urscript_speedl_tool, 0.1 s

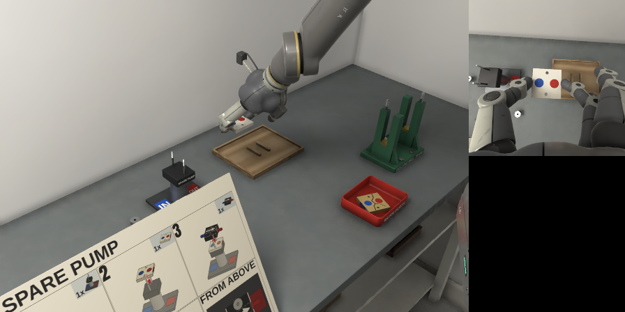R 26 631 1055, -40 81 43, 72 0 69, 53, tips 0 -40 176, 30 97 176, 0 37 178, -30 98 176. Base. Camera 803, 2 57 82, 100 -3 0

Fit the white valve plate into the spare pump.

speedl(in_tool([-0.016, -0.210, -0.083, 0.00, 0.00, 0.00]), a=5)
rq_move(190)
set_thumb([0.000, 0.000, 0.000])
set_index([0.000, 0.000, 0.000])
set_middle([0.000, 0.000, 0.000])
set_ring([0.000, 0.000, 0.000])
set_base([0.000, 0.000, 0.00])
